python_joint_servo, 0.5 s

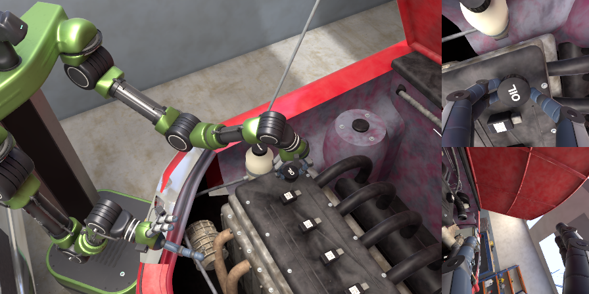R joints 1 9 143 -1 -81 -1, 606 -230 1044, 93 -1 37, -37 3 93, 126, tips 0 -75 146, 12 74 147, -12 74 147. L joints -7 56 68 -19 -88 -156, 780 170 861, -1 0 -100, 92 39 0, 43, tips 0 29 144, 12 -31 146, -12 -30 146. Torso joints 362. Camera 900 -605 1952, -26 57 -77, 94 34 -7
right.servo_j([0.014, 0.164, 2.504, -0.014, -1.409, -0.014])
right.gripper.move(0.126)
right.move_thumb(0.000, -0.075, 0.146)
right.move_index(0.012, 0.074, 0.147)
right.move_middle(-0.012, 0.074, 0.147)
left.servo_j([-0.124, 0.981, 1.185, -0.328, -1.541, -2.715])
left.gripper.move(0.043)
left.move_thumb(0.000, 0.029, 0.144)
left.move_index(0.012, -0.031, 0.146)
left.move_middle(-0.012, -0.030, 0.146)
torso.move(0.362)

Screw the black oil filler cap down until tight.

right.servo_j([0.014, 0.164, 2.503, -0.014, -1.409, -0.014])
left.servo_j([-0.115, 0.974, 1.202, -0.282, -1.528, -2.772])
left.gripper.move(0.051)
left.move_thumb(0.000, 0.034, 0.145)
left.move_index(0.012, -0.036, 0.147)
left.move_middle(-0.012, -0.035, 0.147)
